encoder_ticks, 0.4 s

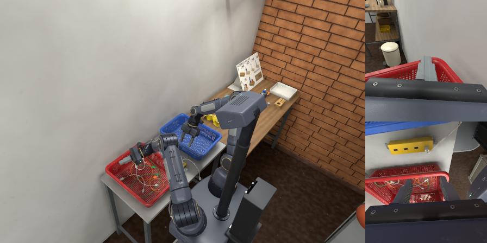R joints 8 17 -3 111 6 52 -104, 400 -213 1019, 0 41 -91, -100 0 0, 56. L joints -37 78 -22 72 -73 79 -43, 604 143 967, 41 87 -26, 91 -42 0, 0. Torso joints 573. Base. Camera -246 674 2157, 46 -60 -66, -76 -65 6
2140,2244,2018,3315,2118,2645,860,56,1623,2935,1795,2868,1217,2944,1564,0,573,0,0,2048

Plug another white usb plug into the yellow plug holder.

2140,2244,2018,3315,2118,2644,860,56,1653,2901,1831,2877,1245,2893,1547,27,573,0,0,2048
